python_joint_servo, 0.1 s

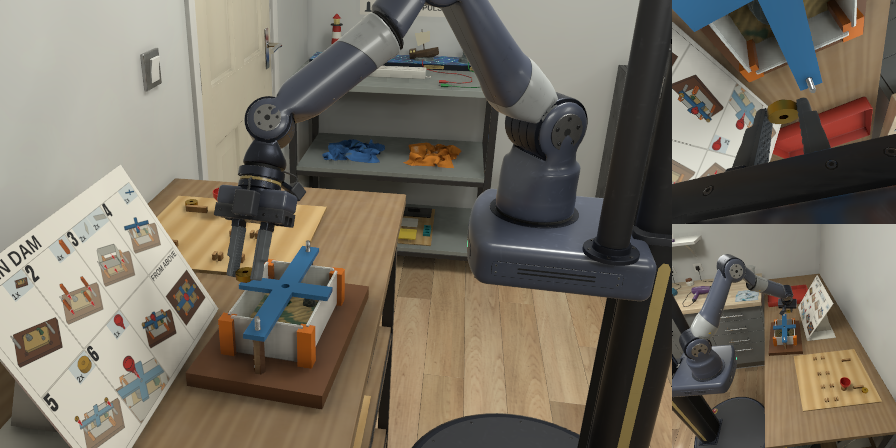R joints -35 48 75 39 42 -73, 488 419 1006, 3 53 -85, -99 12 4, 28. Torso joints 585. Base. Camera 161 1254 1492, 20 -89 -42, -97 -22 1
arm.servo_j([-0.618, 0.842, 1.311, 0.674, 0.733, -1.271])
arm.gripper.move(0.028)
torso.move(0.585)
base.move(0.000, 0.000, 0.000)

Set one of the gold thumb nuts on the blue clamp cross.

arm.servo_j([-0.701, 0.864, 1.301, 0.712, 0.690, -1.327])
arm.gripper.move(0.000)
